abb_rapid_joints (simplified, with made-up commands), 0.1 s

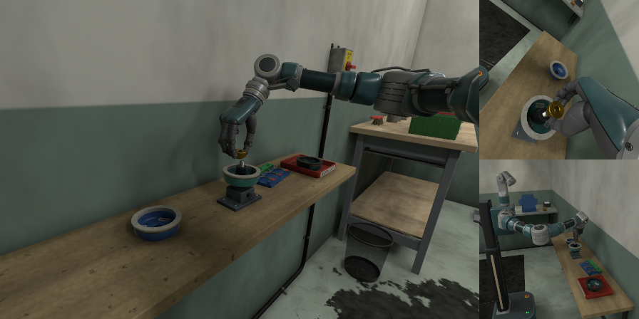R joints 85 55 -79 84 116 -76 -57, 573 -196 990, -1 -1 -100, 10 99 -1, 28, tips 16 25 124, 24 69 126, 6 68 124, -10 42 56, -22 42 51. Torso joints 668. Base. Camera 166 260 1165, 63 -71 -31, -74 -67 5
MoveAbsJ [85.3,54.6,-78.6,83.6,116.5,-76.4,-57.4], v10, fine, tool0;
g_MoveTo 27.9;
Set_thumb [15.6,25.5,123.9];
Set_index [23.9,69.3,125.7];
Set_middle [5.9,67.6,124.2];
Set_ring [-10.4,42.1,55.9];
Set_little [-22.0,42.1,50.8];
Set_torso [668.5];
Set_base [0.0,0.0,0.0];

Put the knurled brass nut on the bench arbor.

MoveAbsJ [85.1,55.2,-78.6,84.2,116.5,-76.3,-57.4], v30, fine, tool0;
g_MoveTo 13.0;
Set_thumb [16.6,37.5,120.9];
Set_index [22.9,61.3,123.7];
Set_middle [6.0,64.5,123.3];
Set_ring [-10.6,42.3,55.8];
Set_little [-21.6,42.1,50.7];
Set_base [0.1,0.0,0.0];
